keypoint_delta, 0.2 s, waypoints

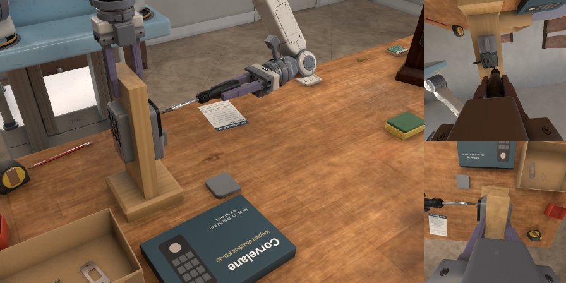R -165 365 664, 1 100 -1, -86 0 -51, 35. L 18 433 762, -82 0 -58, 57 -3 -82, 29. Camera 649, 0 60 80, 100 1 0

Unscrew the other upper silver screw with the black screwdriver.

R500507503491500496508500506 L507501493485477520507522491
